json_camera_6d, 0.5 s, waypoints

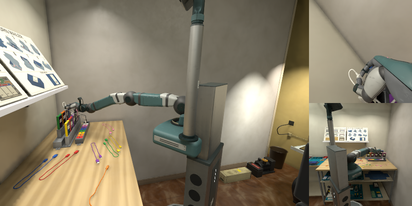R -705 32 1180, -95 17 -25, -29 -25 92, 0, tips 19 36 106, 18 58 108, 7 45 62. Base. Camera 501, 3 -98 -20
{"arm": {"position": [-0.705, 0.032, 1.180], "rotation": [-0.097, -0.953, -0.285, -0.290, -0.247, 0.925], "gripper": 0.000, "thumb": [0.019, 0.036, 0.106], "index": [0.018, 0.058, 0.108], "middle": [0.007, 0.045, 0.062]}, "base": [0.000, 0.000, 0.000]}

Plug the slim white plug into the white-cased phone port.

{"arm": {"position": [-0.706, 0.042, 1.181], "rotation": [-0.099, -0.948, -0.304, -0.291, -0.264, 0.920], "gripper": 0.000, "thumb": [0.020, 0.054, 0.095], "index": [0.022, 0.040, 0.096], "middle": [0.007, 0.044, 0.064]}, "base": [0.000, 0.000, 0.000]}
